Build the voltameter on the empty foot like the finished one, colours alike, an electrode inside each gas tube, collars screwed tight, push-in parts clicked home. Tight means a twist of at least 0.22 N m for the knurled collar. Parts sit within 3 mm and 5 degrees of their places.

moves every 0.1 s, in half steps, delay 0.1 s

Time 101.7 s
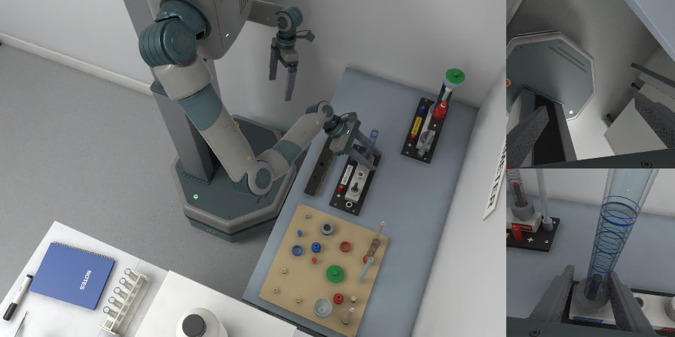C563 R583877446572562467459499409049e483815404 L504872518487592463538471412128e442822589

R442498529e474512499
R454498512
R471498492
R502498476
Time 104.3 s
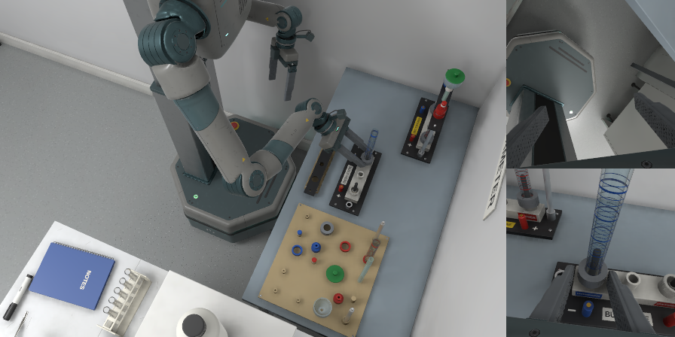C563 R576877448572562467459499409049e478817404 L504872518487592463538471412128e442822589

R515498493
hold
hold
R498498501500500500492
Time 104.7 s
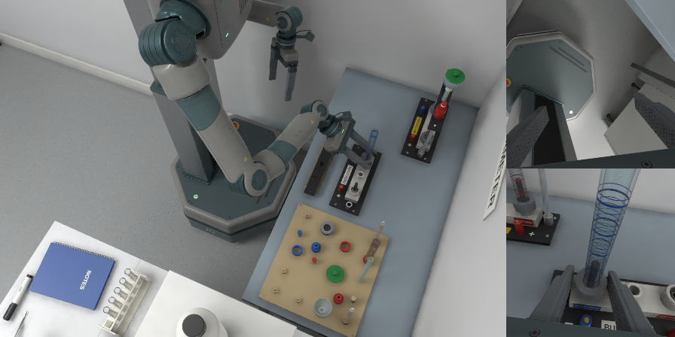C563 R580877447572562467459499409049e480816404 L504872518487592463538471412128e442822589

hold
R498498501500500500492
hold
R498498501500502500492
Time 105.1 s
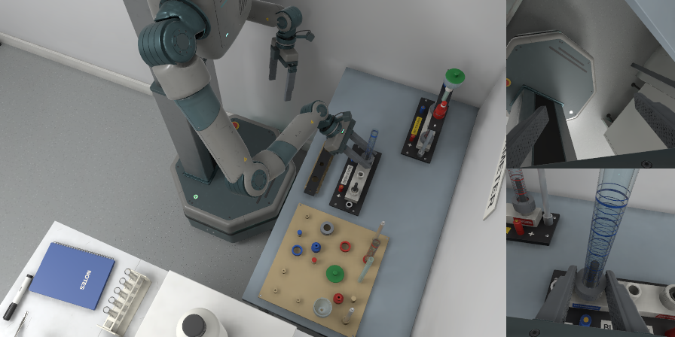C563 R580877446572562467459499409041e480816404 L504872518487592463538471412128e442822589

R498498501500510500500
R499498498500522500500e514510535
R498498497500530500500
R498498497500532500500
R496498498500534500500
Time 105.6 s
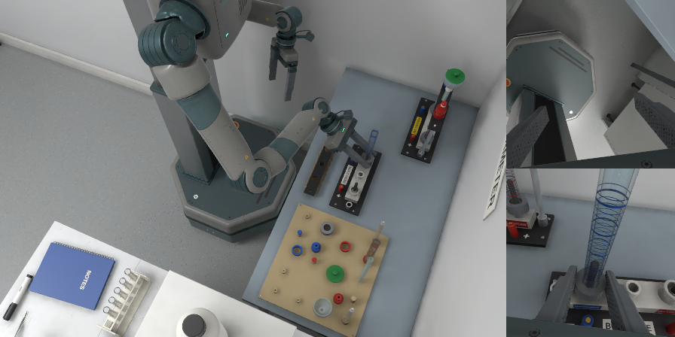C563 R579877446569562462452499413041e481817408 L504872518487592463538471412128e442822589

R496498498500532500500
R496498501500524500500
hold
hold
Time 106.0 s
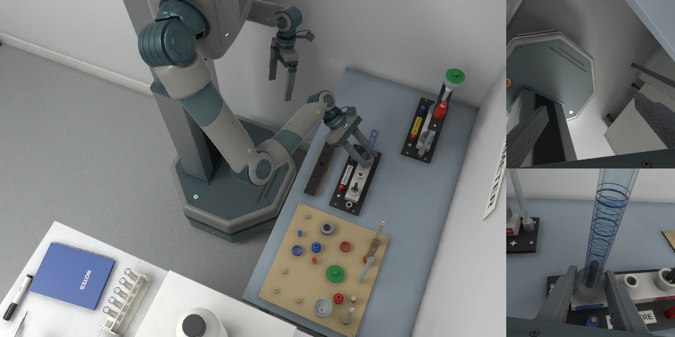C563 R579877446562562451439499421041e483820415 L504872518487592463538471412128e442822589

hold
R498498501500506500517
hold
hold
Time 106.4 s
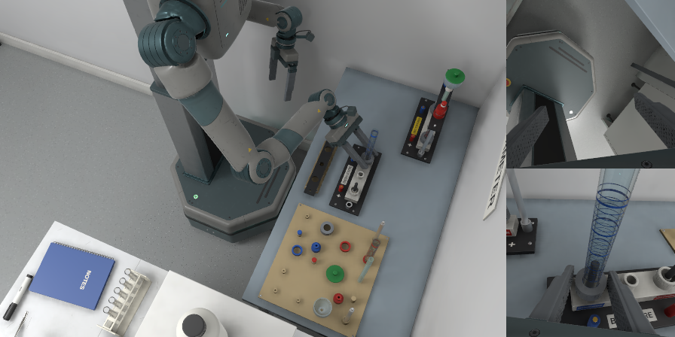C563 R579877446561562450437499422058e483820416 L504872518487592463538471412128e442822589

hold
R497496500
R489488506
R478478517e498502497
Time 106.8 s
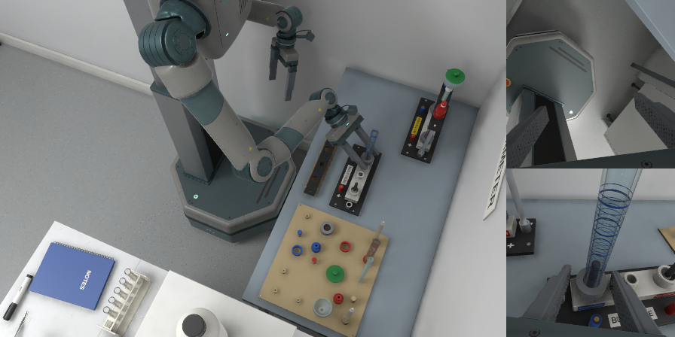C563 R579877446560562449436499423058e484820417 L504872518487592463538471412128e442822589

R463464528e493504498
R450454533e489506498
R438452515e477504483
R432456487502500503500
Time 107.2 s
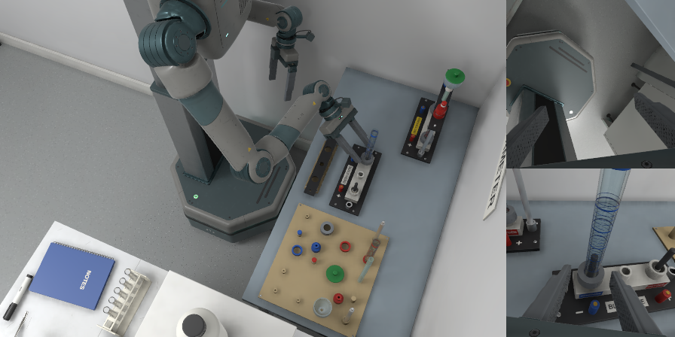C563 R573871451560562450436499423058e483821417 L504872518487592463538471412128e442822589

R434456450508496514500
R442452424515492526484e464466397
R458446402519490531500e472448381
R475440391519490531500e481436379
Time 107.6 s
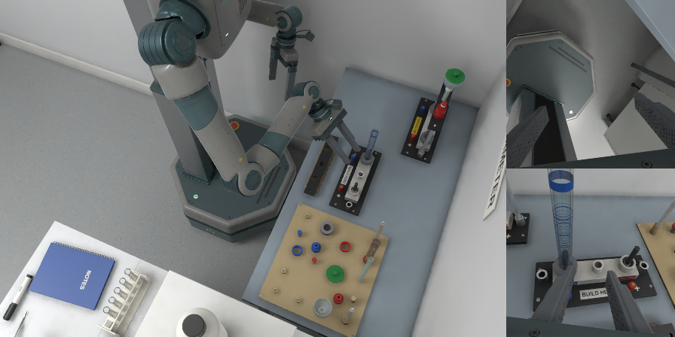C563 R562863442555570455438498421042e476819406 L504872518487592463538471412128e442822589

R491438386517490529500e485428385
R501438386516490528500e491422393
R508440386516492528500
R513442385515492526500
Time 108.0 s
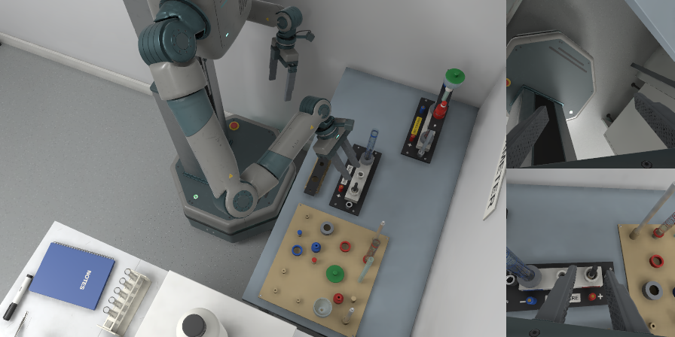C563 R560853423544583466444496417042e473807386 L504872518487592463538471412128e442822589

R517442384515492526500
R518444385515492523500
R521444386515492523500
R521446386517492525500
